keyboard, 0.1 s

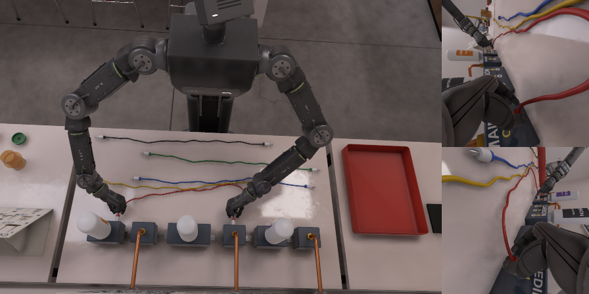R -347 1342 272, -1 79 -61, 100 0 -1, 11, tips 15 23 104, 13 55 105, 5 37 54, -9 36 47, -18 35 43. L 133 1343 263, -2 76 -65, 100 0 -3, 10, tips 14 -24 104, 13 -56 105, 6 -37 56, -9 -35 48, -19 -34 44. Base. Camera 1381, 5 92 39, 100 -6 0

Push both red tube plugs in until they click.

R> middle 0 0 1 ring 0 0 3 little 0 0 1 L> middle 0 2 0 ring 0 -2 2
